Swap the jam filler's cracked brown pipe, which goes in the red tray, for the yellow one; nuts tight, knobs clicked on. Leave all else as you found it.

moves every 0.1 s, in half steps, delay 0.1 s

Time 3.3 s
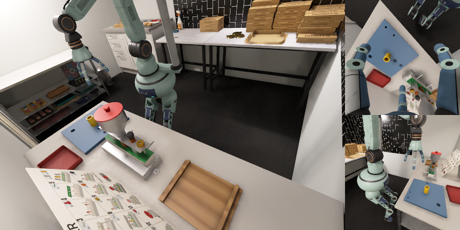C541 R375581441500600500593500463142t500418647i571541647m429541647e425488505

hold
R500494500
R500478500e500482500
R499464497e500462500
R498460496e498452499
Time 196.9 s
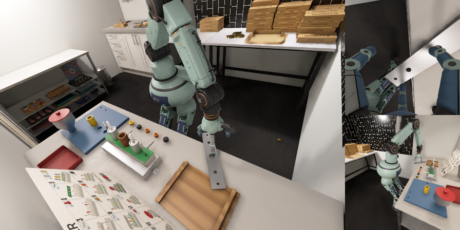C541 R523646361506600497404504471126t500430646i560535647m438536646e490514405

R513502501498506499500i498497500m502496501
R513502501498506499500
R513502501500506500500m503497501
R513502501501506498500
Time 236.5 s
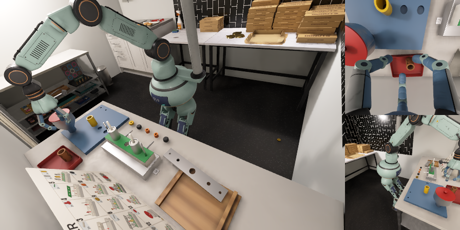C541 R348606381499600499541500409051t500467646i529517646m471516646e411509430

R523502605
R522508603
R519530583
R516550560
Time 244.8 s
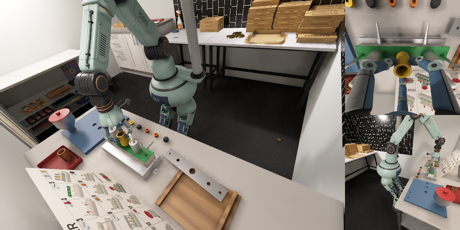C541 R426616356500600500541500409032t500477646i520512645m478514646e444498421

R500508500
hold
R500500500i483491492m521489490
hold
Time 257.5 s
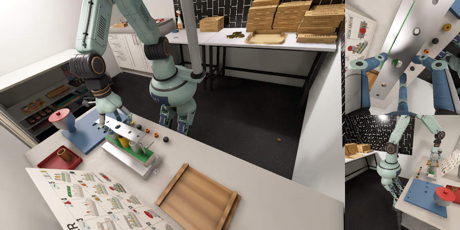C541 R428602360500600500559500581055t500456647i527516646m474517645e447492429

R500508500
R500496500
hold
hold
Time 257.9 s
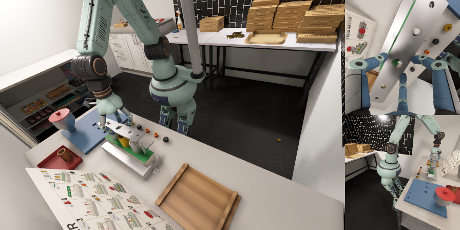C541 R428603360500600500559501581054t500457647i526516646m473517646e447492429

hold
hold
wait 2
R500494500500502500500
R498494499
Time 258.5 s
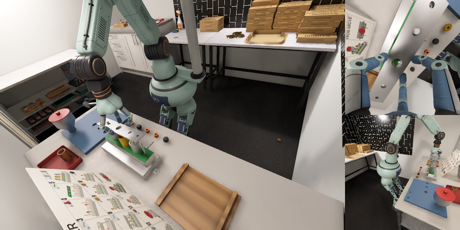C541 R428603359500600500559500581054t500457647i527516646m473517646e447492429

R498494499501502498500
R498496499
R501498498504500500500
R501498498505500503500
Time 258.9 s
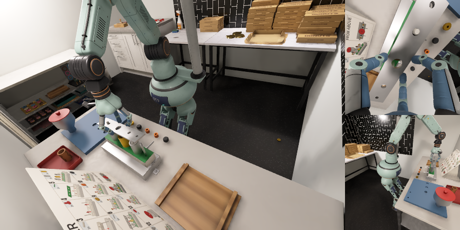C541 R428603359501600501560499580055t500457647i527516646m473517646e446493428

R501500498505500503500
R500500500507498504500
R501500498508498502500
R501500498508500502500
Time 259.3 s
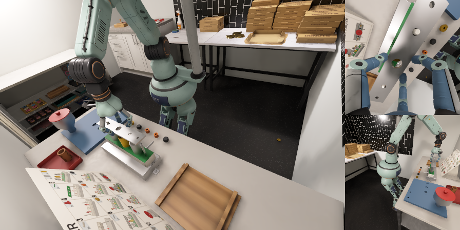C541 R428604359499600506560496580055t500457647i526516646m473517646e446494426

R501502498507500504500
R501500498507500504500
R502500501507500504500
R500500500505500503500
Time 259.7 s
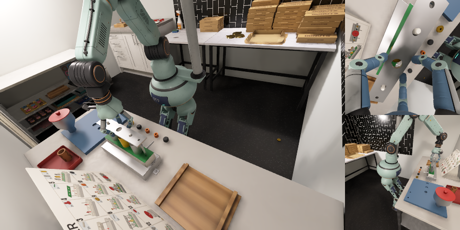C541 R428605359496599513560492580055t500457647i526516646m473517646e447496422

R501498498503500502500
hold
hold
hold
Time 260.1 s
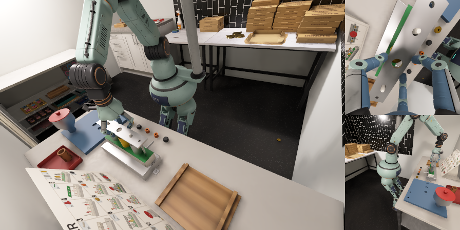C541 R428605359495599515560491580055t500457647i526516646m473517646e447497421

hold
R500498500
R499502502
R499504502501500498500
R500502500
R500502500
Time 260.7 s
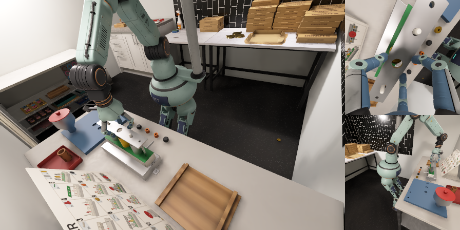C541 R428606359496599516560490580055t500457647i526516646m473517646e446498420

R500500500
R500500500
R500500500
R500502500
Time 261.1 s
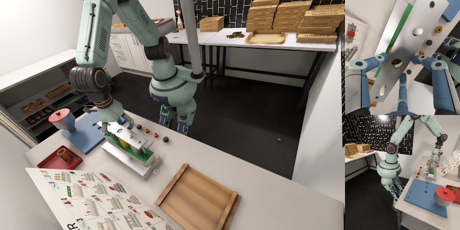C541 R428607359496599516560490580055t500457647i526516646m473517646e446498420

R500502500
R500502500498500499500
R500504500
R500506500t500523495i486491494m515490493
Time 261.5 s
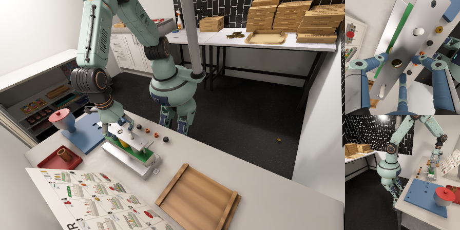C541 R428608359496599516560490580055t500457647i526516646m473517646e446499419

R502508501
R501508503
R501494503
Rm506490496
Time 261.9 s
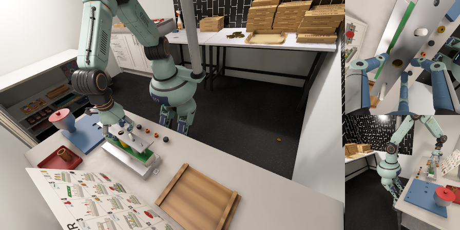C541 R427610358496599515560490580047t500458647i519517644m481517643e446499419

hold
hold
hold
hold
hold
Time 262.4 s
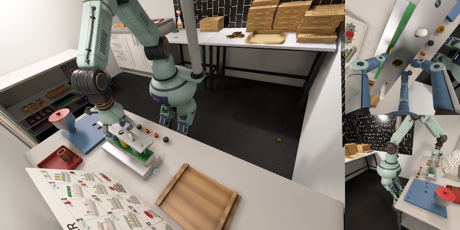C541 R427609359497599515560490580046t500459647i518518644m481518644e446499419

R500496500
R498496499
hold
R497496501
hold
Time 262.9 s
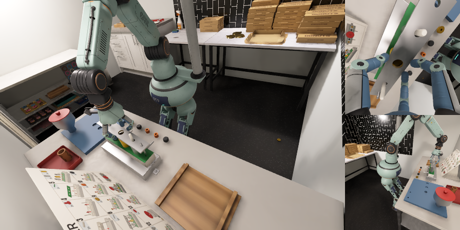C541 R427609359497599515560490580046t500459647i518518644m481518644e446499419

hold
R499498502
R499500502498500499500
R499502502
R499502502498500499500
R499504502498500496500t500520495i496487496m507489496
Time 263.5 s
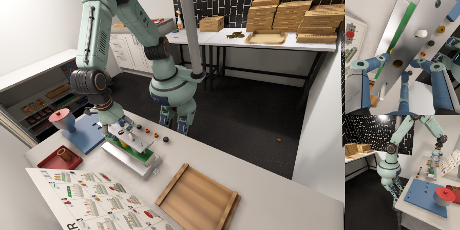C541 R427610359497599515559490580046t500459647i518519644m481518644e445499419

R500496500500500500500
hold
hold
hold
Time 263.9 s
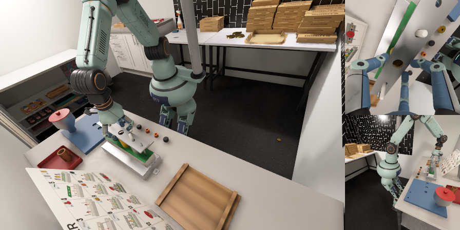C541 R427610359498599514559490580045t500459647i518519644m482518643e445499419

hold
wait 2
R499502502500500500500t500515496i497490497m505493497
Rt500505499i499497499m501497499
Rt500499500i501501500m499500500
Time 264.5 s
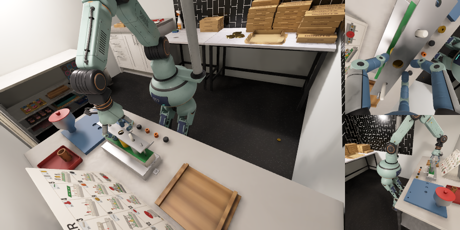C541 R427610359498599514559490580046t500459647i518519644m482518643e445499419

Rt500497500i503502500m497502500
Rt500495500i505503501m495503501
Rt500486499i519507502m481508502
Rt500491500i520506503m481506503
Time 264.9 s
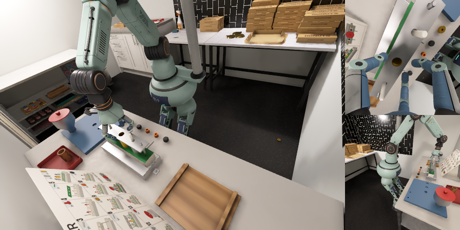C541 R427610359498599514559490580054t500455647i521520644m478520644e445499419

Rt500498500i517504502m483504502
Rt500504500i510501501m491501501
Rm495500500
R500498500
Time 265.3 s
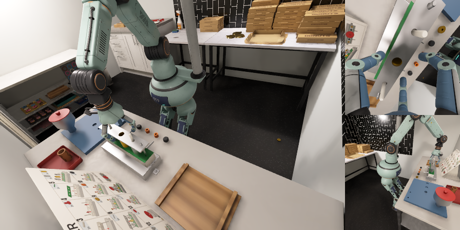C541 R427610359498599514559490580081t500450647i540525647m460525646e445499419

R500488500
R501478498
R503468499495500504500
R505462499491500508500
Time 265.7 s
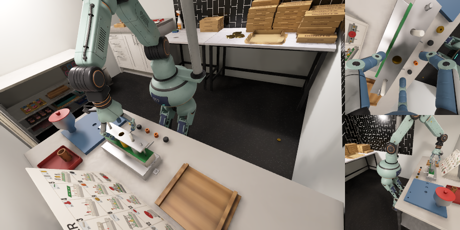C541 R427607359497599514560491580082t500451647i542525647m458525646e446498420

R507466500491500508500
R506474497492500507500
R502486497
R501494498497500501500
